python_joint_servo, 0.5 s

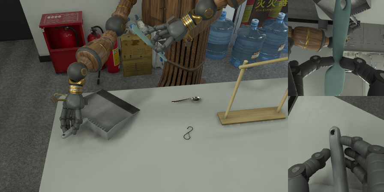R joints 60 -18 29 5 -48 109, 847 60 805, 59 37 -72, 1 -89 -45, 23, tips 0 -18 145, 23 16 146, 0 23 146, -23 16 146. L joints -6 137 140 -65 -3 93, 495 190 1064, 61 -55 -57, 68 73 2, 7, tips 0 15 129, 23 -78 145, 0 -10 131, -23 -78 145. Torso joints 628. Camera 1145 686 1584, -56 -46 -69, -63 78 -1
right.servo_j([1.050, -0.321, 0.512, 0.095, -0.846, 1.899])
right.gripper.move(0.023)
right.move_thumb(0.000, -0.018, 0.145)
right.move_index(0.023, 0.016, 0.146)
right.move_middle(0.000, 0.023, 0.146)
right.move_ring(-0.023, 0.016, 0.146)
left.servo_j([-0.100, 2.383, 2.439, -1.134, -0.054, 1.625])
left.gripper.move(0.007)
left.move_thumb(0.000, 0.015, 0.129)
left.move_index(0.023, -0.078, 0.145)
left.move_middle(0.000, -0.010, 0.131)
left.move_ring(-0.023, -0.078, 0.145)
torso.move(0.628)

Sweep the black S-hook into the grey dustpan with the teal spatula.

right.servo_j([1.048, -0.321, 0.517, 0.095, -0.851, 1.900])
right.gripper.move(0.008)
right.move_thumb(0.000, -0.012, 0.143)
right.move_index(0.023, 0.012, 0.145)
right.move_middle(0.000, 0.019, 0.145)
right.move_ring(-0.023, 0.013, 0.145)
left.servo_j([-0.177, 2.222, 2.443, -1.006, -0.233, 1.602])
left.gripper.move(0.000)
left.move_thumb(0.000, 0.006, 0.123)
left.move_index(0.023, -0.079, 0.144)
left.move_middle(0.000, 0.001, 0.124)
